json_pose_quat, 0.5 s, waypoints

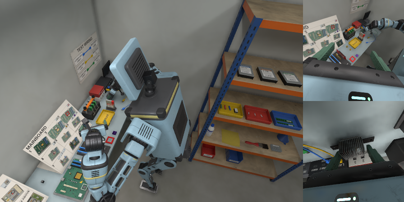R 587 -270 35, 53 7 -85, -12 99 1, 77. L 310 291 406, 56 -66 -50, -76 -65 2, 110. Base. Camera -142 709 1174, 21 -67 -72, -94 -35 5
{"right": {"position": [0.587, -0.270, 0.035], "rotation": [0.275, -0.055, 0.960, 0.020], "gripper": 0.077}, "left": {"position": [0.310, 0.291, 0.406], "rotation": [0.217, 0.788, -0.357, 0.452], "gripper": 0.110}, "base": [0.000, 0.000, 0.000]}

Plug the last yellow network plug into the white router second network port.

{"right": {"gripper": 0.071}, "left": {"position": [0.310, 0.291, 0.407]}}
